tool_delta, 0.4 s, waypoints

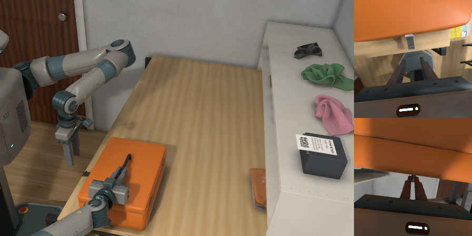R -147 916 951, 18 22 96, -98 0 18, 12. L -350 937 1034, 0 100 0, -18 0 -98, 50. Base. Camera 1068, 4 57 82, 100 -6 0

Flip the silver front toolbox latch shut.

R501500498500500500496 L502500504500500500494 B500500500
